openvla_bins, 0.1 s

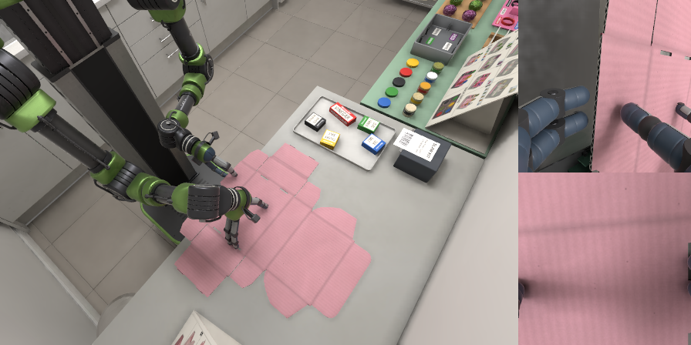R -30 154 871, 25 61 76, -63 69 -35, 126, tips 0 -76 145, 12 74 147, -12 75 146. L -96 1 977, 71 57 42, 49 3 -87, 25, tips 0 22 145, 12 -20 147, -12 -20 147. Base. Camera 844, -9 -49 -87

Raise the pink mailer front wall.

128 128 128 128 128 128 239 128 128 128 128 128 128 128 128 128 128 125 122 129 127 129 51 128 128 128 128 128 128 128 128 128 128 128 128
